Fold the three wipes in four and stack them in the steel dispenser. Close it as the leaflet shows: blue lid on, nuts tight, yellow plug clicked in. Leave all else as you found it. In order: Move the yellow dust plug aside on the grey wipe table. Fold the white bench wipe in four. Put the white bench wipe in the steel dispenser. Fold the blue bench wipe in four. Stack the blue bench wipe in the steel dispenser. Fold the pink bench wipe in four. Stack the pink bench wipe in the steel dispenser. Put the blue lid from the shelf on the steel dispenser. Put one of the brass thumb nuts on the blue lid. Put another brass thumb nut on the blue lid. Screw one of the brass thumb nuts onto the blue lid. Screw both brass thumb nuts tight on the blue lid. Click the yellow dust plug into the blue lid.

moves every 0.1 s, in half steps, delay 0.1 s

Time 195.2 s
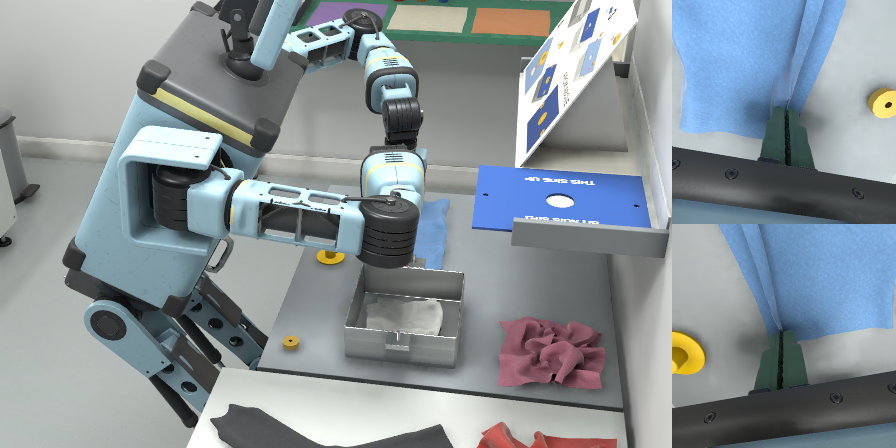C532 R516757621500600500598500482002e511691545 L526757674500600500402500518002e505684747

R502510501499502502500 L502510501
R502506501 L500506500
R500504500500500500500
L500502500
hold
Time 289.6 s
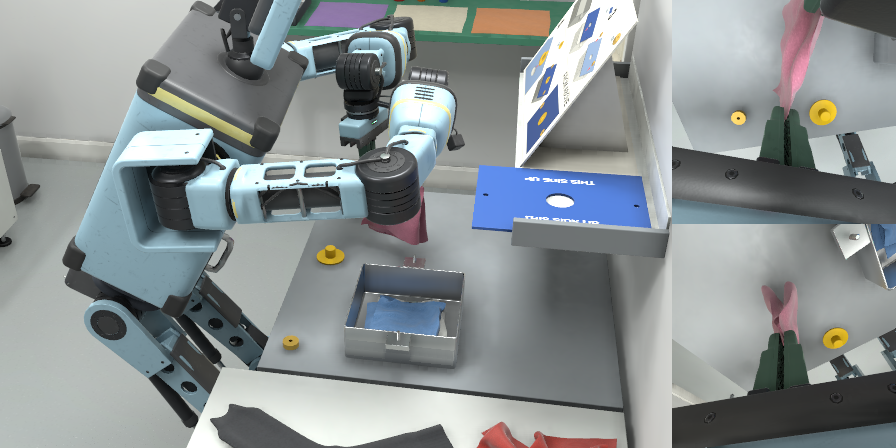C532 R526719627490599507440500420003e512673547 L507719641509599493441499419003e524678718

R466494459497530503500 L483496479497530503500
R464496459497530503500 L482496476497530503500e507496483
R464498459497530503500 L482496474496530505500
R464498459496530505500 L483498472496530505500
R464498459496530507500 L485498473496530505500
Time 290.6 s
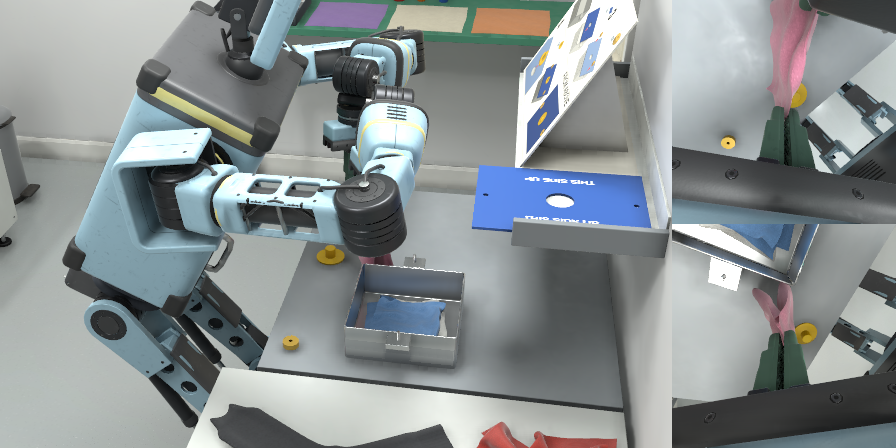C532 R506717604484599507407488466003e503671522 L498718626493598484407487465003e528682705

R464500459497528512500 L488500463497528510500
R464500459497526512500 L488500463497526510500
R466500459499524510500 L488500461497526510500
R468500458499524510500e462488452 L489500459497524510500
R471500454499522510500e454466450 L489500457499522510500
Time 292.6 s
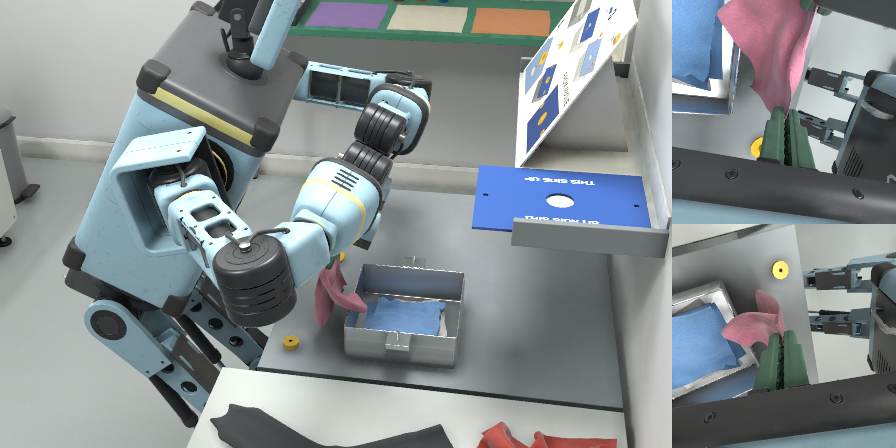C532 R486719564469593518408466517003e466671487 L491720588464593494408466517003e527688665

hold
hold
hold
hold
hold
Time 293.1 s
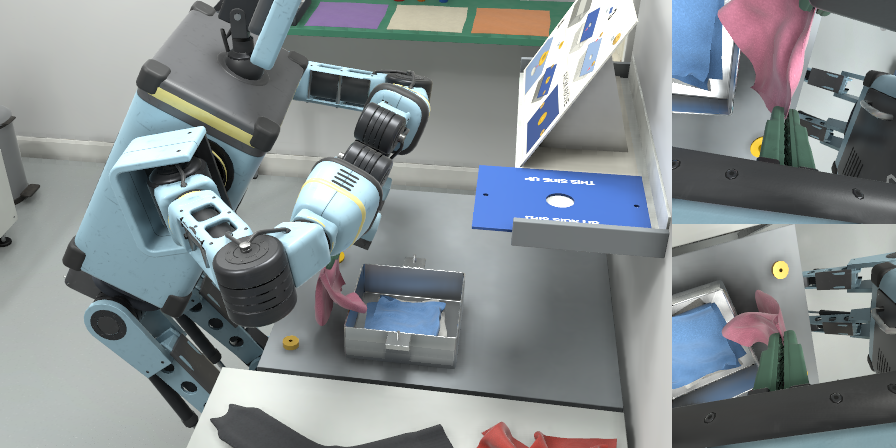C532 R486719564469593518408466517003e466671487 L491720588464593494408466517003e527688665

hold
hold
R498496501 L498494501502500501500
R494490500 L494488500
R489484501502502501500 L487482501
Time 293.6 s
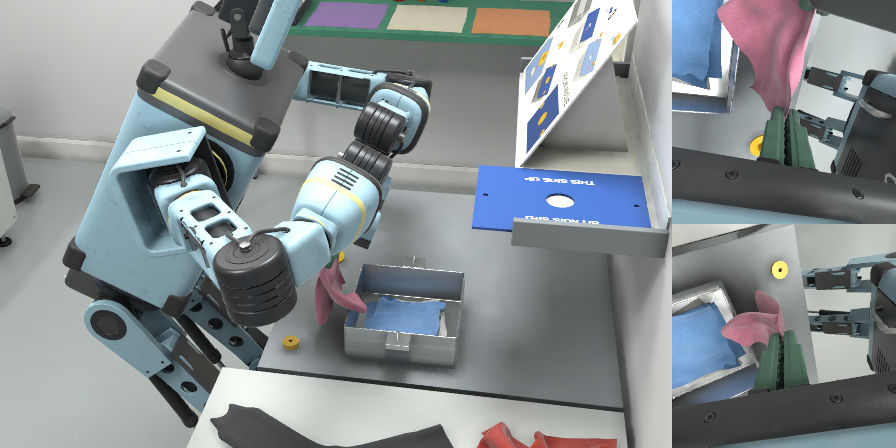C532 R486719565469593518408466517003e466671487 L491719589464593494408465517003e527688665

R487478503 L485476502e500478494
R485474502 L483472501
R485474502 L484472499500502500500
R489480501 L487478501
R494488500 L492486500
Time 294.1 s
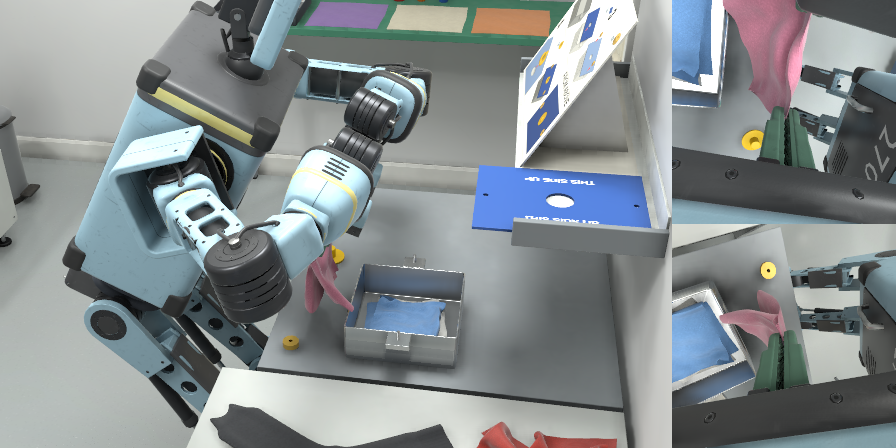C532 R482712565469593519408466518003e464669486 L486712589464593495408466518003e527683663

R498494501
L500498500
hold
hold
hold
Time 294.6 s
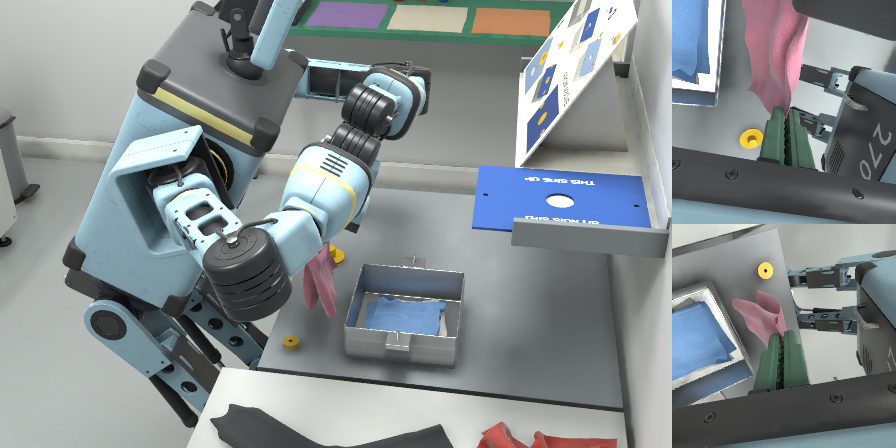C532 R482711565469593519408466518003e463668486 L486711589464593495408465518003e527682663

hold
hold
hold
hold
hold
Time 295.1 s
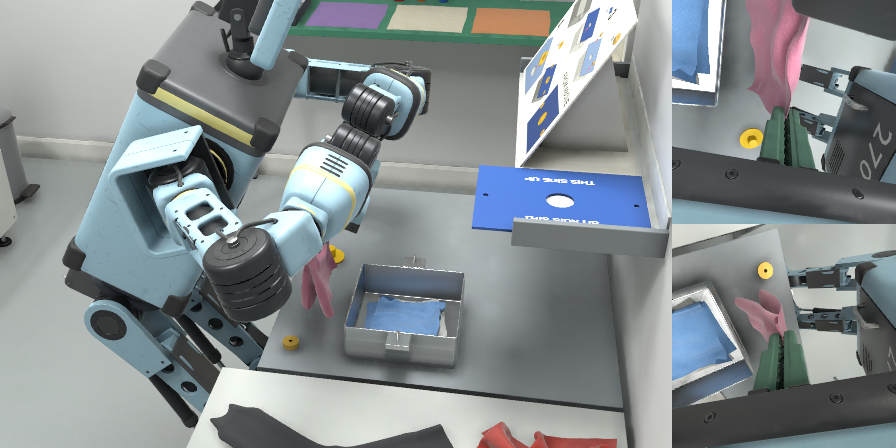C532 R482711565469593519408466518003e463668486 L486711589464593495408465518003e527682663

hold
hold
hold
hold
R500506500 L500506500
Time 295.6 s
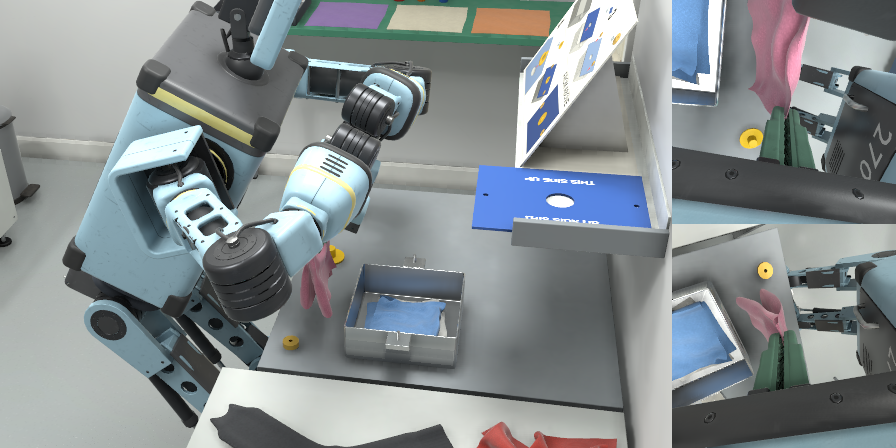C532 R482711565469593519408466518003e463668486 L486711589464593495408465518003e527682663

R500514500 L500514500
R501526498 L502526501
R502532499 L504532501
R504532499 L504532499501498498500
R506528500498500499500 L509528498
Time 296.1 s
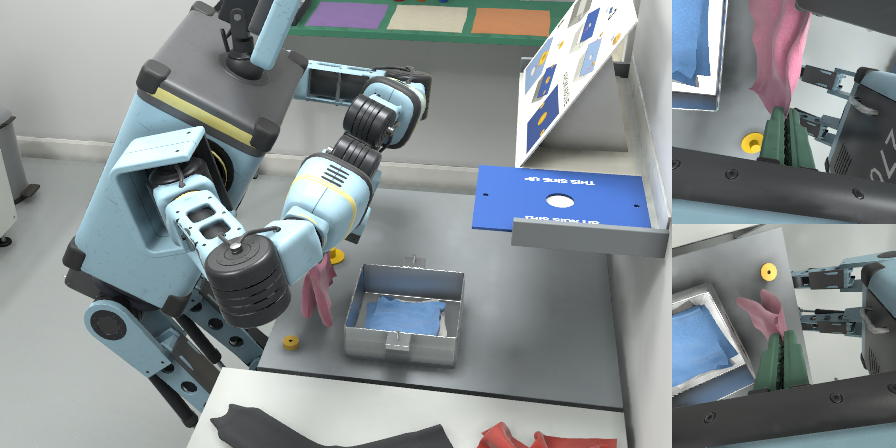C532 R482717565469593519408465518003e463671486 L486717589464593495408466518003e527685664

R511522499 L513522497
R519516497e507500504 L521516498498500499500
R530512496501500498500e509496505 L530512496
R539510494 L538510496501500498500
R541510493499500498500 L541510495
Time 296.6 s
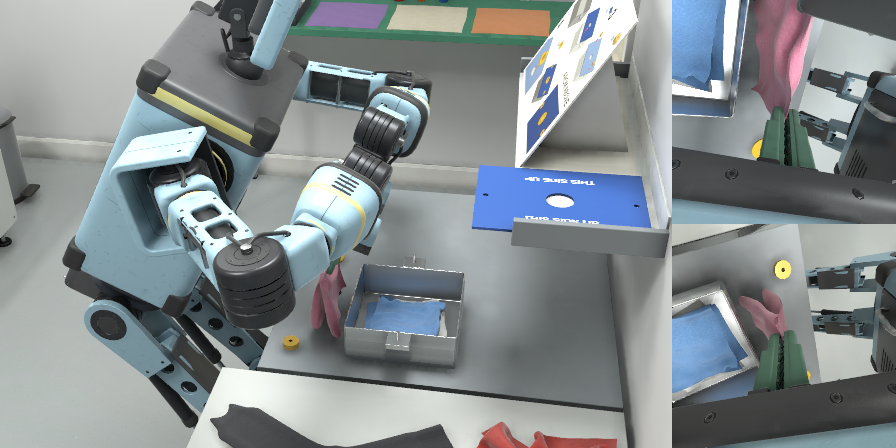C532 R489723564470594518407467518003e466672487 L493722588466594494407467517003e527688665

R539508494499500498500 L541510495499500498500
R539508494499500496500 L538508496499500498500
R537506496 L537506496499500496500
R537506496 L535506493
R537506494499500496500 L537506494499500496500
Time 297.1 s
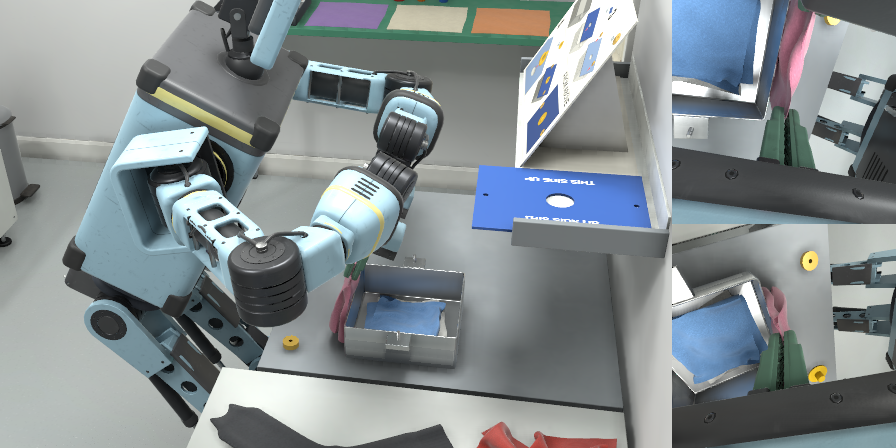C532 R498724563472594518407469518003e470673489 L503724587468594494406469517003e527689666

R537506494 L537506496499500496500
R535508495499500496500 L535506495499500496500
R535510495498500493500 L535510495499500496500
R533512495498500493500 L533514495500500494500e501492498
R531518494500500492500 L531518494498500491500
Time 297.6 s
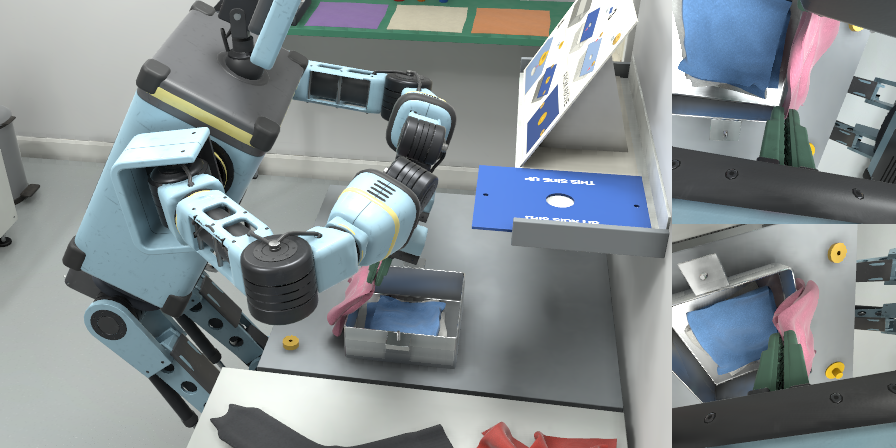C532 R509727561476596516405473518003e474674491 L514727585472596493405473518003e527688665

R528524496498500491500 L529522494498500491500
R527526493498500491500 L526526495498500491500
R526528495498500491500e505502504 L526528495498500491500
R526530495498500491500 L526530495498500491500
R526528495498500491500 L526530497498500491500
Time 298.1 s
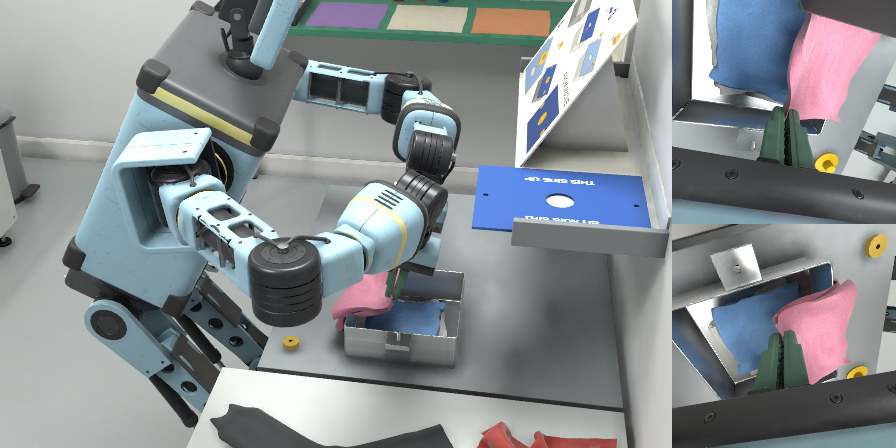C532 R516734560483597515404481518003e475676492 L520733584479597492404481518003e527689665

R524530494498502491500 L526530497498500491500
R524530496498500491500 L524528494498500491500
R522528496498500491500 L523528494498500491500
R523528494498500491500 L524528496498500491500
R523530494498500491500 L524528496498500493500
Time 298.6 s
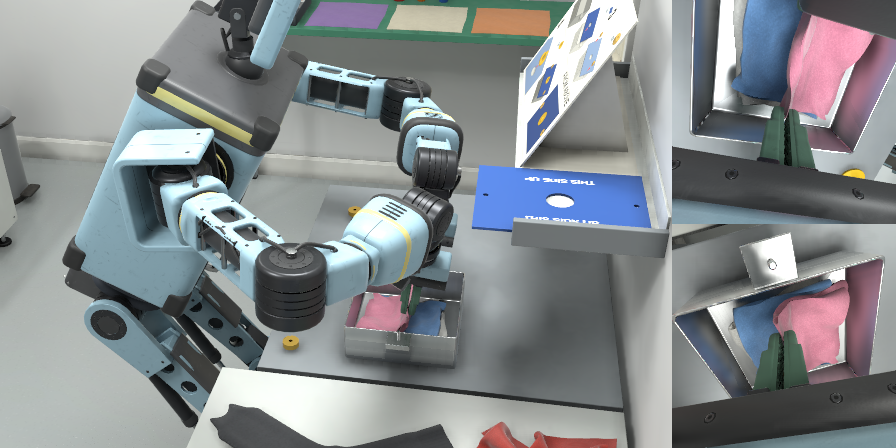C532 R523743558492599514402489519003e477679493 L528742582488599491402490519003e526692665

R524528496498500491500 L522530496498500493500
R524528494 L524530496498500493500
R524528494499500496500 L524526496500500494500
R522526496499500496500 L523524494
R522522496 L520522495
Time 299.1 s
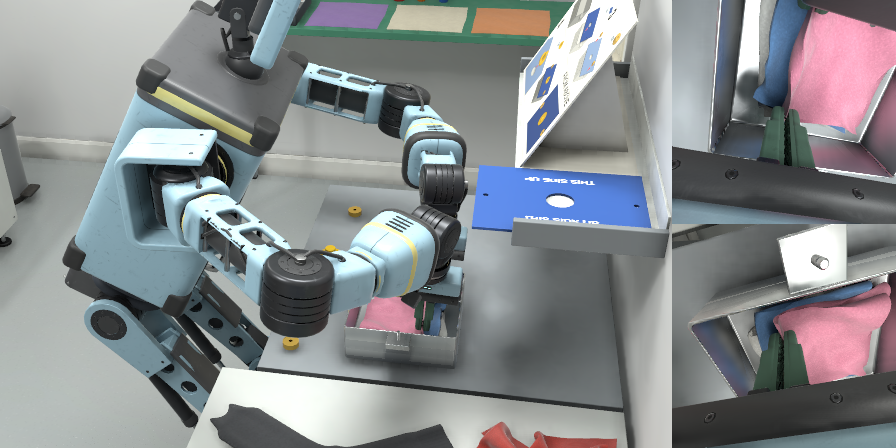C532 R529750557497599513402494519003e478682494 L534749581493599490402495519003e526695664

R518514497 L516516496
R511508497 L513510497498500499500
R504504499
hold
hold
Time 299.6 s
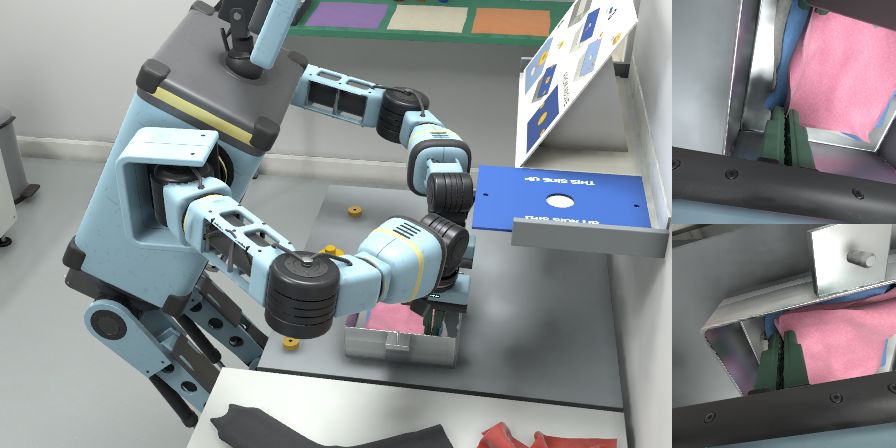C532 R532753557497599513402495519003e480684495 L537752581493599489402495519003e525696663

R500504500 L500504500
R502508499 L501508498
R504508499 L501508498
R504506501 L501508498
R502504501
R500502500
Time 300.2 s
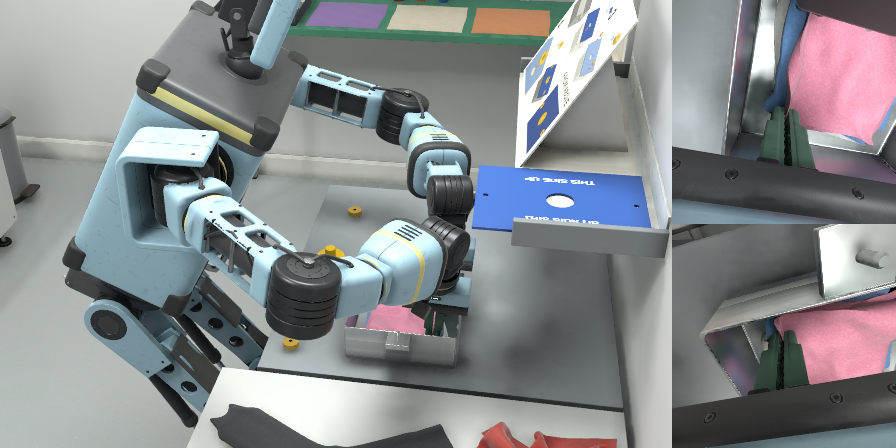C532 R533754557497599513402495519003e481684495 L537754580493599489402495519003e525697662

hold
hold
R500500500500500500504 L502500501500500500504
R502500499500500500513 L502500501501500502513
R504500499 L504500499
R504500499499500502504 L504500499500500500504
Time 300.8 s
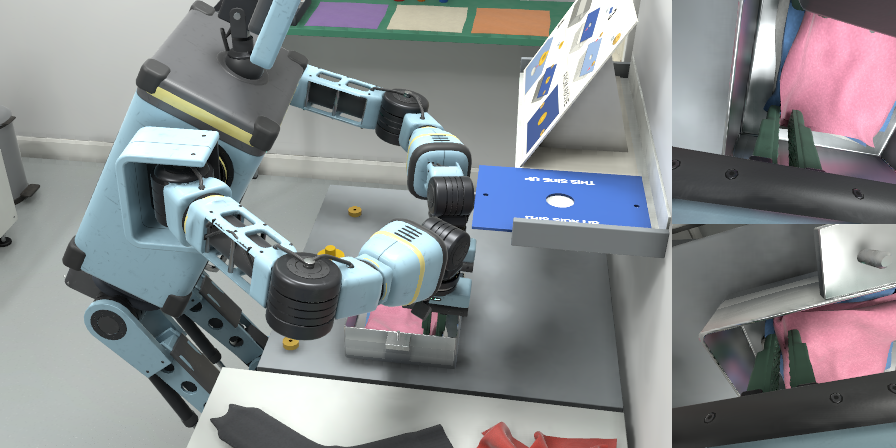C532 R533754557497599513402495519016e481684496 L537754580492599489402495519016e525697662

L502500499
R502500501 L502500499
R502500501
L500500500
hold
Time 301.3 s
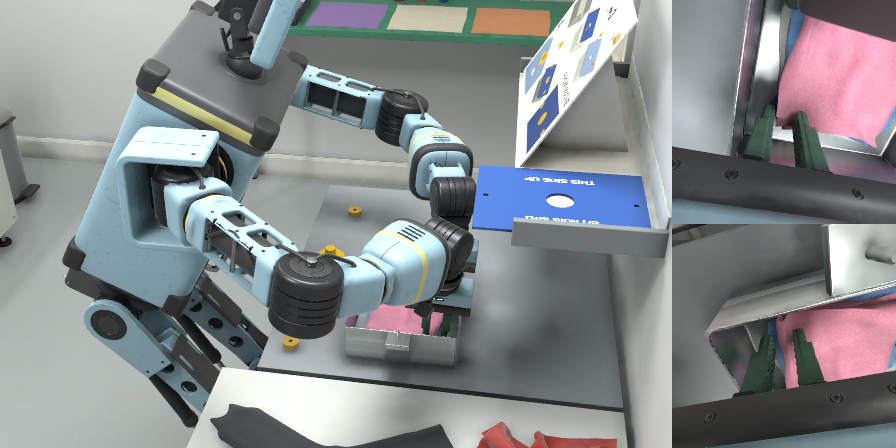C532 R534754556497599513402494519020e481684496 L538754580492599489402494519020e524697661

hold
R500492500501500498500 L500494500
R498484499501500496500 L500486500499500498500e505486505
R496474499500500494500e490482491 L498474501499500496500
R493468502500500494500 L493466502500500494500
R486462504499500496500 L486464504497500495500
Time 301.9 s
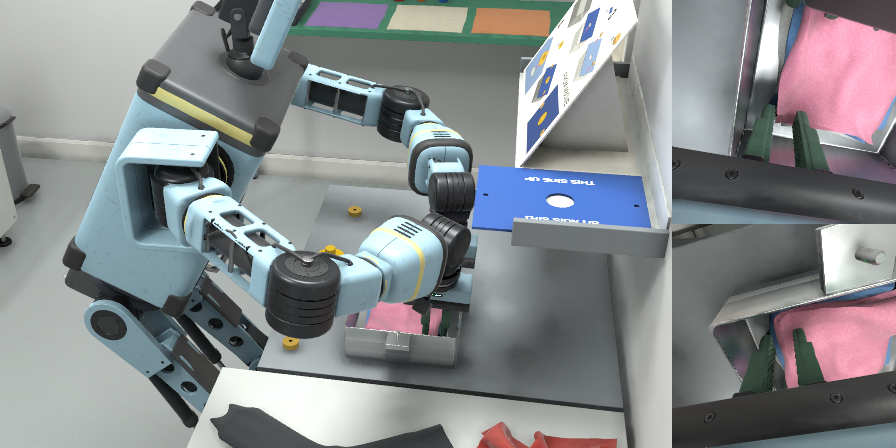C532 R533750556500599513402498519020e479681494 L538750580495599489402497519020e526694663

R478462504499500496500 L480462505499500496500
R474464505 L474464505
R472466504 L472464504
R470466502 L471466506
R470466502 L471466506
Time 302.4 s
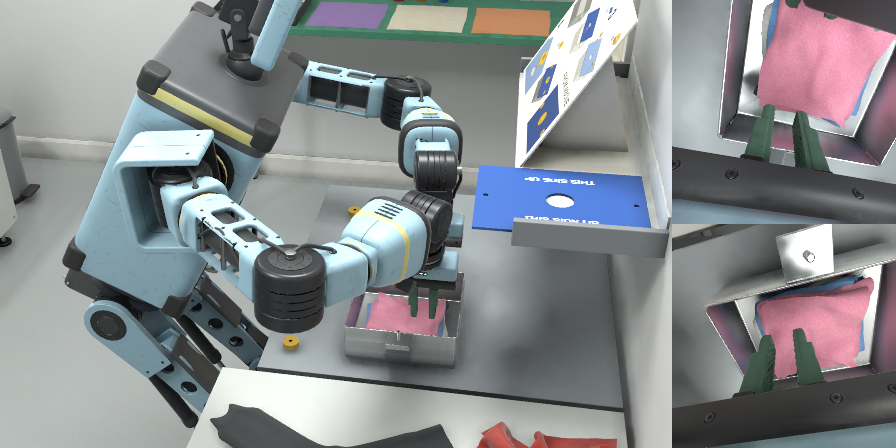C532 R527740558503599513402500519020e475678491 L531740581498599488402500519020e527689666

R472468503 L473468507e503478511
R475472501 L476472506
R481478501 L482480505
R487486501 L488486505
L495492503
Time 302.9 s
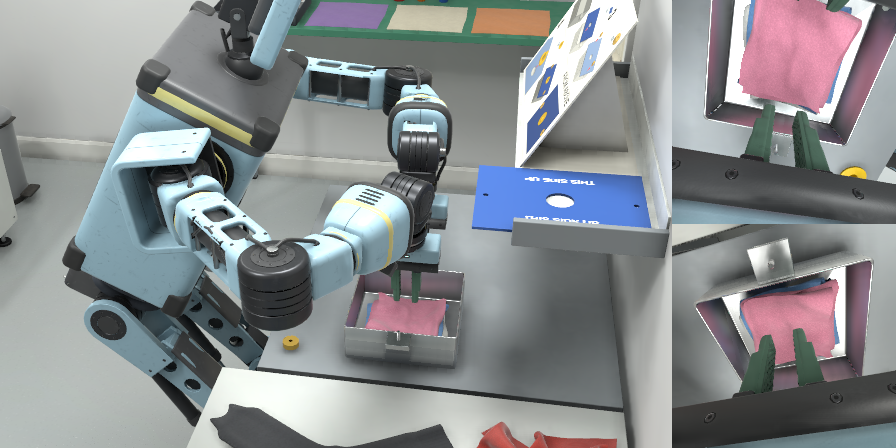C532 R520733558503599512402500519020e472675490 L525733583497599488402500519020e528686667

hold
hold
B499498500
B496494500
B492488500
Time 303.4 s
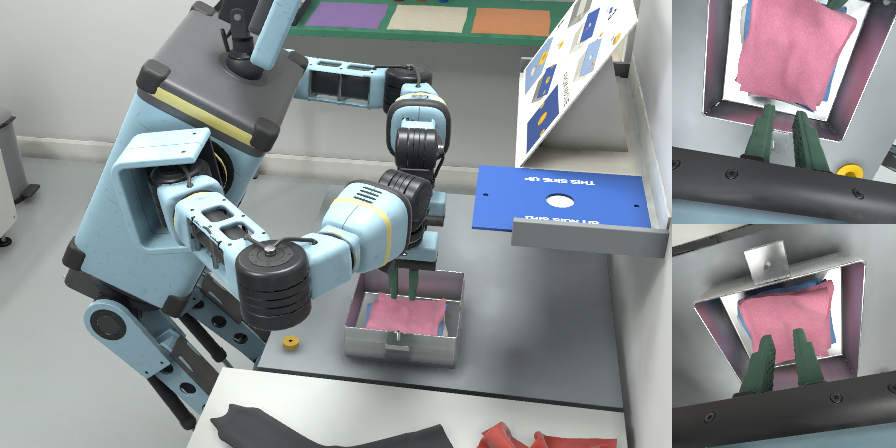C532 R519732557502599512402500519020e471675489 L524732583497599488402499519020e527685666

B487481500
R497500497 B483475500
B480471500
B479468500
B478466500
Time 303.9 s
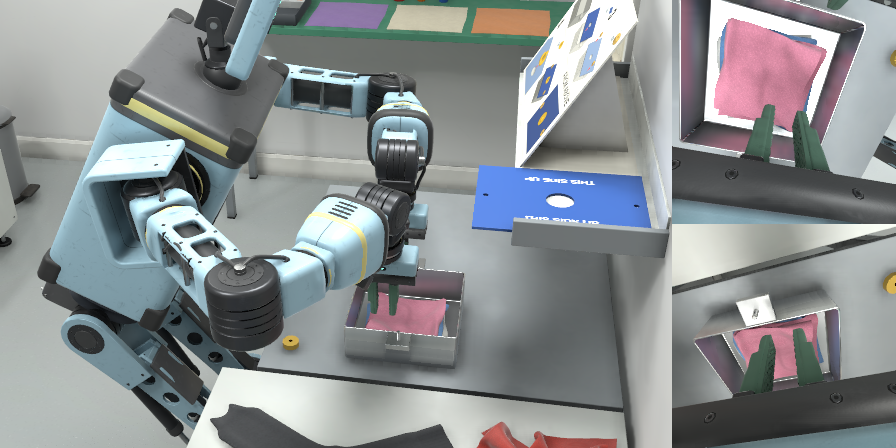C532 R508732545502599512402500519020e459675476 L513732570497599488402499519020e516685654

B477466500
B478467500
B479469501
B482473501
B485477500
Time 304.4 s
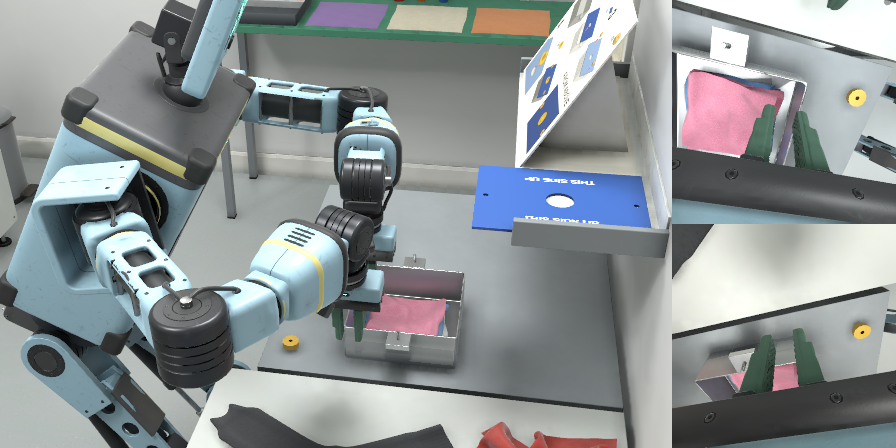C532 R494732529503599513402500519020e446675460 L499732554497599489402499518020e502685638

B488483500
B492489500
L501500502498500499500
hold
hold
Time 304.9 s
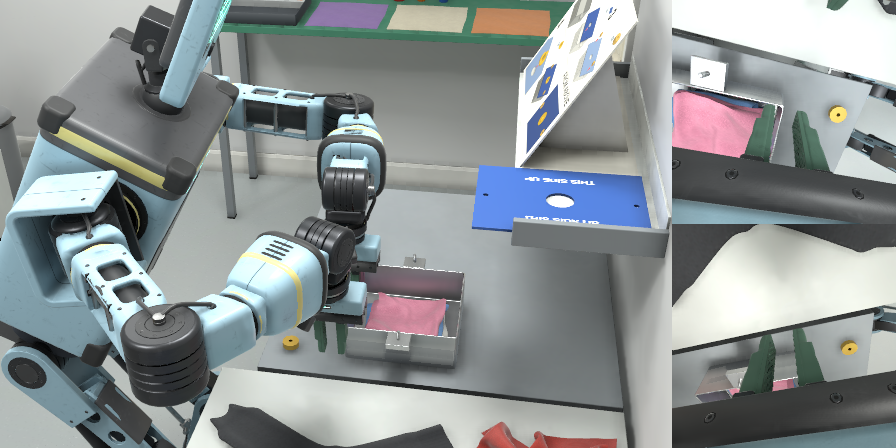C532 R490732524503599513402500519020e441675456 L495732549498599488402500518020e498685634

hold
hold
R497500495500494500500 L507500498499500496500
R498500493498488499500 L519500499499500489500
R495500488498480499500 L532496499499498483500
